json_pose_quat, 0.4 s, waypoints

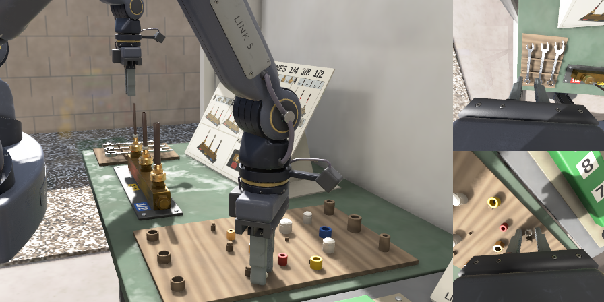R 456 -291 801, 0 0 -100, -63 -77 0, 28. L 409 492 950, 0 0 -100, 0 -100 0, 24. Base. Camera 195 -843 1131, 34 91 -26, 94 -35 1
{"right": {"position": [0.456, -0.291, 0.801], "rotation": [0.001, 0.942, -0.336, 0.001], "gripper": 0.028}, "left": {"position": [0.409, 0.492, 0.950], "rotation": [0.001, 1.000, 0.000, -0.002], "gripper": 0.024}, "base": [0.000, 0.000, 0.000]}

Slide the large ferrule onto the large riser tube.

{"right": {"position": [0.455, -0.292, 0.800], "rotation": [0.001, 0.944, -0.330, -0.002], "gripper": 0.010}, "left": {"rotation": [0.000, 1.000, 0.000, 0.000]}}
